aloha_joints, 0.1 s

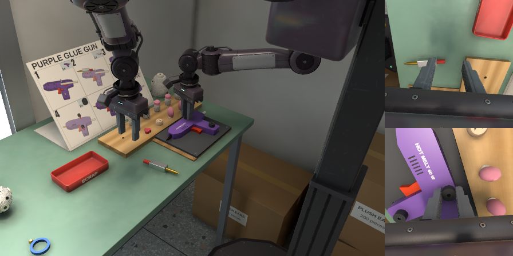R joints 4 -2 -23 78 1 -82 127, 442 -73 53, 0 0 -100, 96 -27 0, 22. L joints 85 46 -124 98 -54 -8 50, 427 243 144, 0 0 -100, 100 0 0, 42. Torso joints 927. Base. Camera -154 832 705, 44 -71 -55, -82 -57 6
[1.489, 0.806, -2.156, 1.716, -0.936, -0.143, 0.880, 0.39, 0.074, -0.032, -0.394, 1.360, 0.025, -1.439, 2.214, 0.20, 0.927, 0.000, 0.000, 0.000]

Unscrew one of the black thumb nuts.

[1.489, 0.807, -2.156, 1.716, -0.936, -0.143, 0.880, 0.39, 0.091, -0.002, -0.384, 1.356, -0.207, -1.437, 1.916, 0.11, 0.927, 0.000, 0.000, 0.000]
